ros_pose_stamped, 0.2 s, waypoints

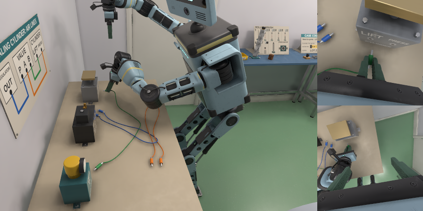R 550 -190 340, 0 -1 -100, 0 -100 1, 110. L 577 -42 58, 42 0 -91, 1 -100 1, 11. Base. Camera 523 1106 715, -18 -81 -56, -98 17 6
right_pose: {position: {x: 0.5495, y: -0.1899, z: 0.3400}, orientation: {x: 1.000, y: 0.000, z: 0.000, w: 0.006}}
right_gripper: {position: 0.1100}
left_pose: {position: {x: 0.5768, y: -0.0425, z: 0.0578}, orientation: {x: 0.976, y: 0.007, z: 0.216, w: 0.001}}
left_gripper: {position: 0.0115}
base: {forward: 0.0000, left: 0.0000, turn_left: 0.000}

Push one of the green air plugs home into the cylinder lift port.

right_pose: {position: {x: 0.5496, y: -0.1898, z: 0.3400}, orientation: {x: 1.000, y: 0.000, z: 0.000, w: 0.006}}
left_pose: {position: {x: 0.5904, y: -0.0338, z: 0.0588}, orientation: {x: 0.976, y: 0.003, z: 0.218, w: 0.006}}
left_gripper: {position: 0.0000}
